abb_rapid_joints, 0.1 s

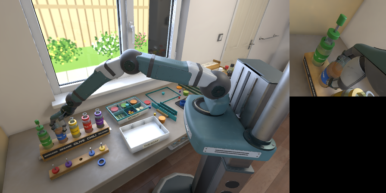R joints 0 71 60 11 16, 807 17 920, 4 16 -99, 97 -23 0, 42, tips 15 18 124, 21 76 125, 4 74 125. Torso joints 768. Base. Camera 281 555 1518, 9 -84 -53, -99 -11 2
MoveAbsJ [0.5,70.9,60.3,10.6,15.9], vmax, fine, tool0;
g_MoveTo 42.1;
Set_thumb [15.4,18.0,124.4];
Set_index [21.3,75.8,125.3];
Set_middle [4.0,74.4,124.7];
Set_torso [768.4];
Set_base [0.0,0.0,0.0];

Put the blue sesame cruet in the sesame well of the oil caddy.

MoveAbsJ [0.5,68.6,61.9,11.3,15.9], vmax, fine, tool0;
g_MoveTo 51.9;
Set_thumb [15.4,12.1,124.4];
Set_index [21.3,82.3,125.3];
Set_middle [4.0,81.4,124.7];
